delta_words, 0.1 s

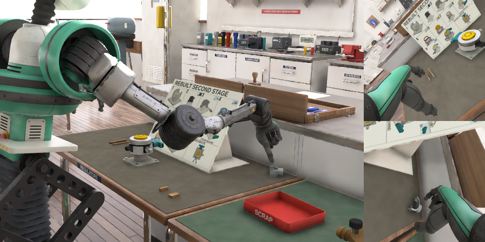R 300 470 1508, 35 93 -7, 13 3 99, 44, tips 15 6 124, 15 87 125, 7 44 75, -10 40 66, -21 39 60. L -367 383 1818, 0 100 1, -89 0 -45, 92, tips 15 7 124, 24 -101 125, 6 -100 125, -10 -40 66, -21 -39 60. Base. Camera 545, 0 23 97, 100 -1 0

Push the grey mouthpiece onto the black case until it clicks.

R right 3 down 11 away 13 tipright 1 close 1t500500500i500500500m500500500r500500500l500500500 L right 0 tipaway 0 open 1t500500500m500500500r500500500l500500500 B500500500
